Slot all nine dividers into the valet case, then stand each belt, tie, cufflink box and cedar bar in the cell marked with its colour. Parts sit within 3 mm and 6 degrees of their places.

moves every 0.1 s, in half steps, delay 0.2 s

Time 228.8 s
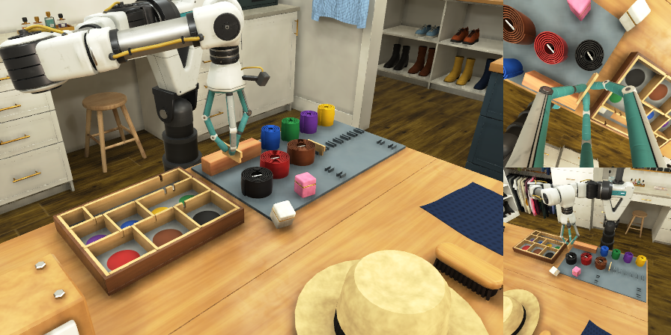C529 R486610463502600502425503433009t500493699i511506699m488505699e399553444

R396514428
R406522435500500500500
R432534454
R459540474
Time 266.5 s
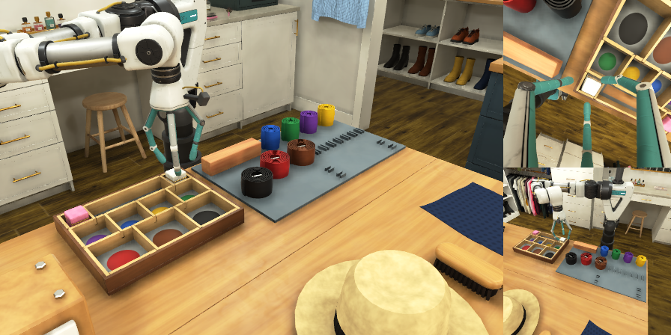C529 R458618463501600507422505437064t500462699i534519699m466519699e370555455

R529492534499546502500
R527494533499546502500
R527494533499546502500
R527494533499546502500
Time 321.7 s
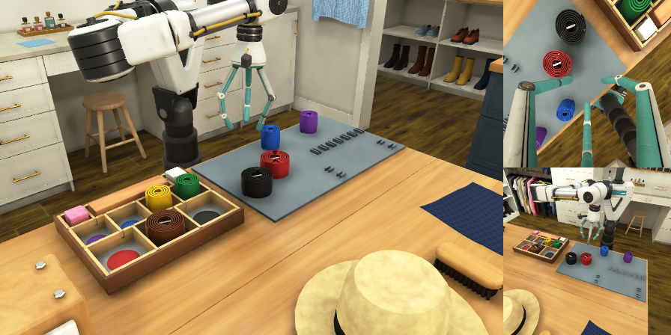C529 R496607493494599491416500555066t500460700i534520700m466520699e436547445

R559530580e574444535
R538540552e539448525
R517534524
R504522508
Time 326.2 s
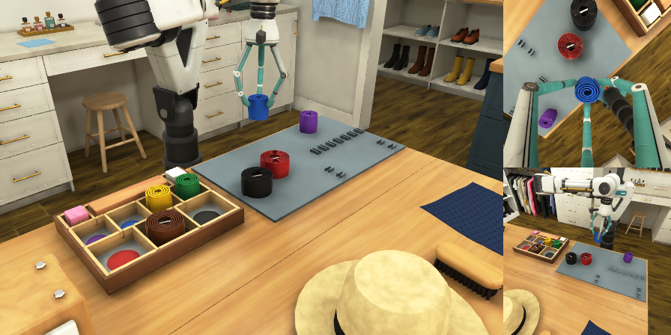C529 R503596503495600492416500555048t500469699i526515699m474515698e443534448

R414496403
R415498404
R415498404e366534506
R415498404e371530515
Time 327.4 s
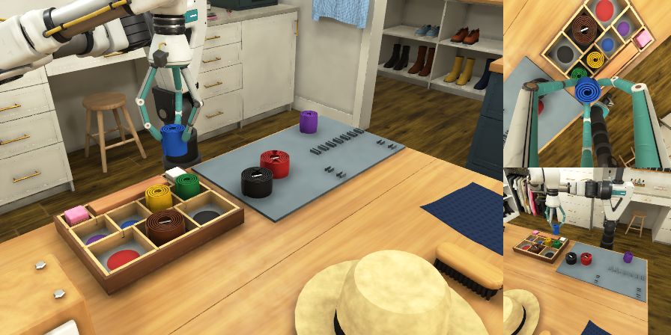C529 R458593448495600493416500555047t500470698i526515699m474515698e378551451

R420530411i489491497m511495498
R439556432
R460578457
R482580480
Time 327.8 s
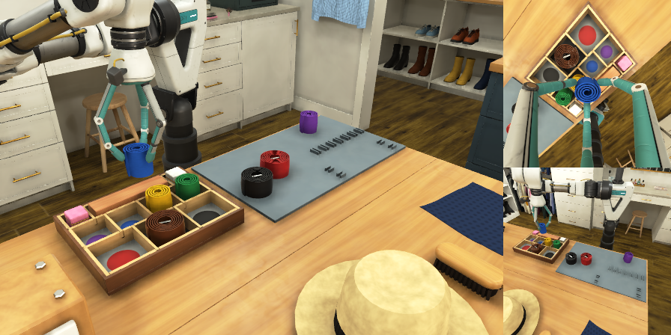C529 R443596430495600493416500555047t500470698i526515699m474515698e367556457

R494566495
R500538503i488493497m509493498
R501516506
hold
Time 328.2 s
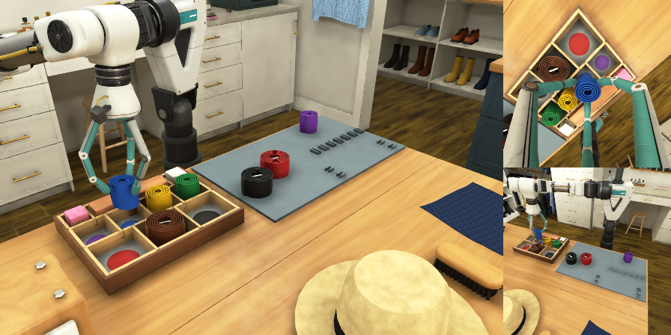C529 R438610424494600492416500555047t500470698i526514699m475515699e361557461

hold
hold
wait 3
R499506502502500501500
R500514500503500503500
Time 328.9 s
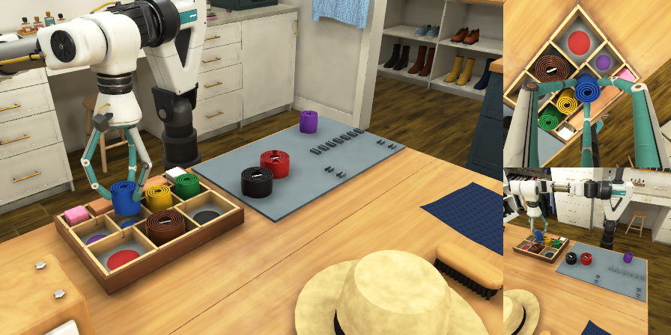C529 R438613424495600492416500555047t500470698i526515699m474514699e360558461

R502526501i489492497m511495497
R502532501500500503500
R499534504
R499532504
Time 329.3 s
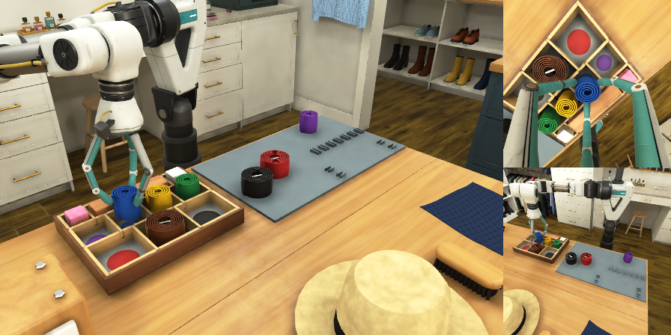C529 R438616423493600493416498555047t500470698i526515699m474515699e361557461

R499526504
R499518502
R500508503
R500502503m509493497
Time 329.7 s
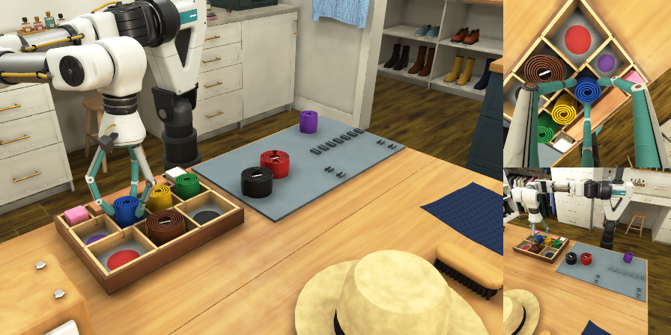C529 R438622424493599493416498555047t500470698i526515699m475515699e361557461

hold
Re496514502
R500498503
hold
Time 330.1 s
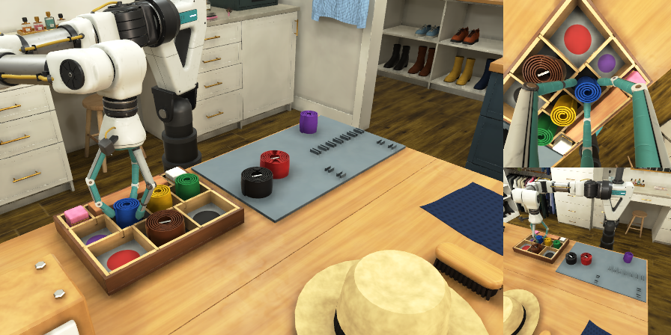C529 R438623423493599493416498555047t500470698i526515699m475515698e361557461

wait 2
Rt500506499i491494498m507495498
Rt500502500i497498500m503498500
Rt500499500i501500500m499500500
Rt500499500i501500500m499501500
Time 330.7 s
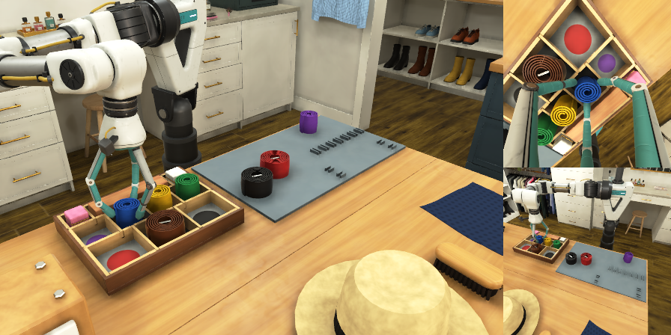C529 R438623424493599493416498555047t500470698i526515699m474515698e361559461

Rt500498500i501501500m498501500
Rt500498500i502501500m498501500
Rt500494500i506503500m495503500
Rt500494500m495503500
Rt500496501i504503500m496503501
Rt500498501m498501501
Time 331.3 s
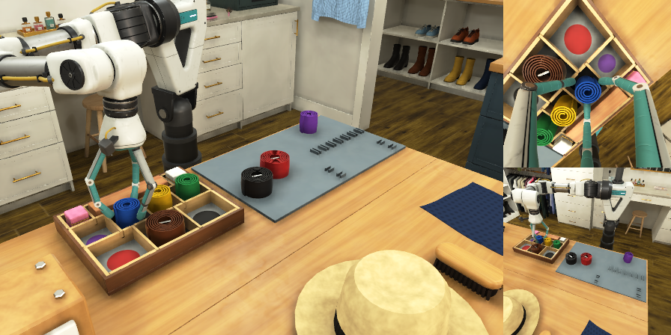C529 R438623423493599493416498555054t500467699i529516699m472516699e361559461

hold
Rm499500500
hold
R500496503
R500490503
R500472503
R501452506
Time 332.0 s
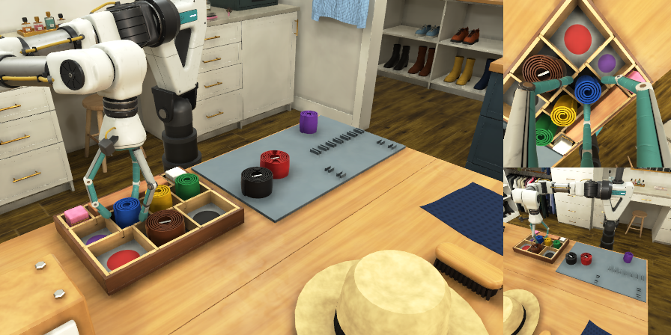C529 R438623423493599493416498555066t500461700i534520699m466520700e361559461

R513436519
R529432537
R554446563
R572468583500500500500
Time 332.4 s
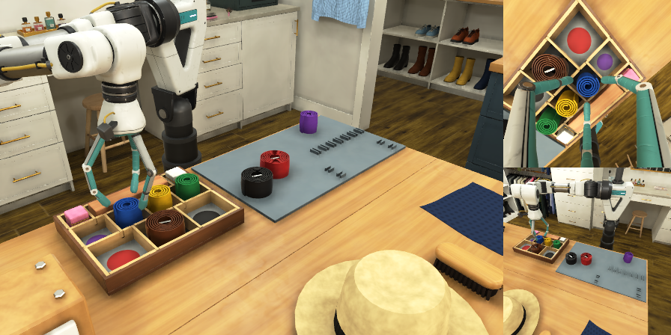C529 R439615425493600493416498555066t500461700i534520699m466520700e362558460

R583486594
R586494600
R586496600
R586498600
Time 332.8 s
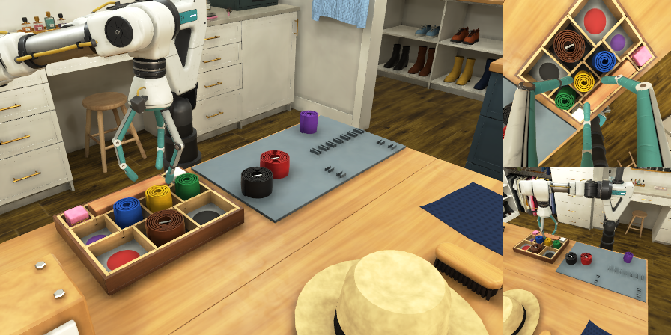C529 R452609439493599493416498555066t500461700i534520699m466520700e369556455

R588498598
R588498601
R586498600500500497500
R586498600
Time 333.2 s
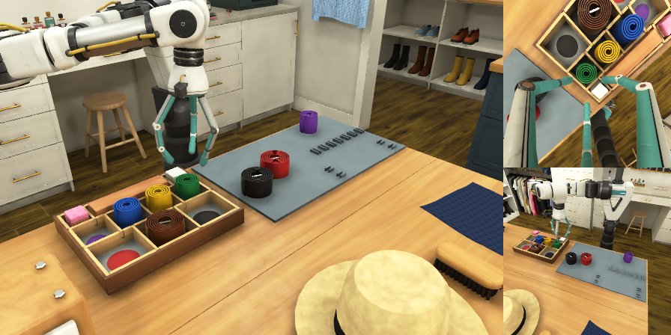C529 R468609457493599492416498555066t500461700i534520699m466520700e385552448

R586498600
R586498600
R586498600
R586498600
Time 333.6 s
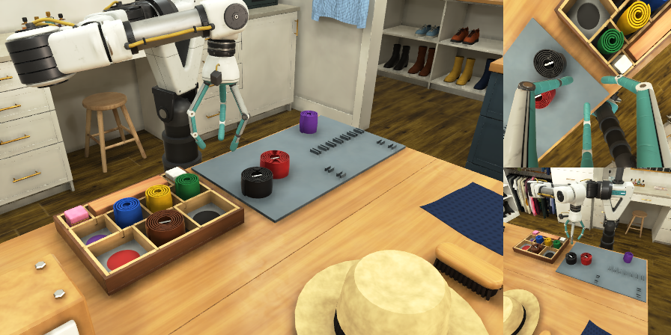C529 R483610474493599492416499555066t500461700i534520699m466520700e406549443

R586498600
R588498598
R585498598
R585498598
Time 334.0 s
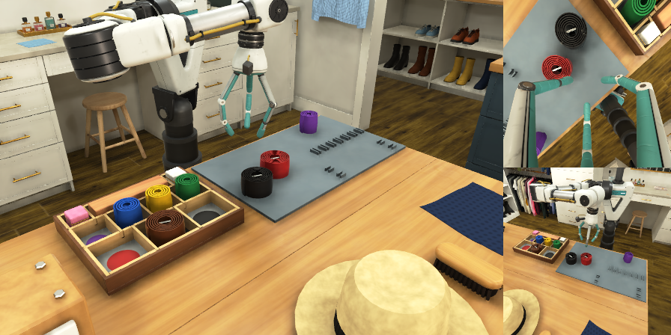C529 R499610492493599492416499555066t500461700i534520699m466520700e431548444

R586498600500500497500
R586498600
R586498600
R585498598
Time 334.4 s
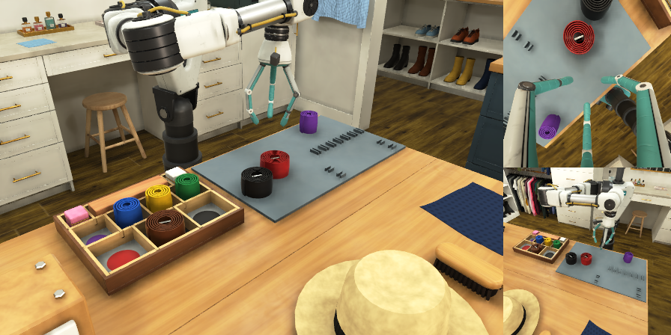C529 R514610509494599492416499555066t500461700i534520699m466520700e456546451

R585498598
R585502598
R583506594
R577512586
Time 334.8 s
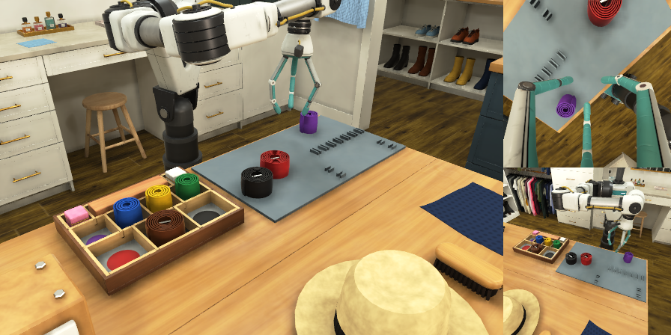C529 R530610527494599492416499555066t500461700i534520699m466520700e476545463

R556522564
R532528542e522448536
R513522519500500497500e504448517
R505508507
